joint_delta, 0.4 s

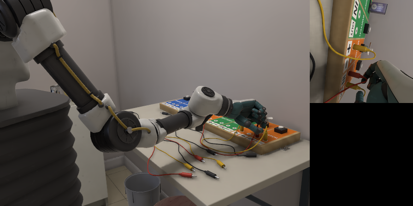R joints 18 20 70 -40 -43 -1, 547 -534 926, 6 -87 -49, 100 4 4, 9, tips 17 30 107, 18 64 108, 6 44 72, -10 40 64, -21 40 56. Torso joints 412. Base. Camera -292 -756 1261, 76 59 -28, 60 -80 -5

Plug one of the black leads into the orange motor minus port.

R388583714788417368503t500498499i500502500m500500502r500500502l500500502 B500500500
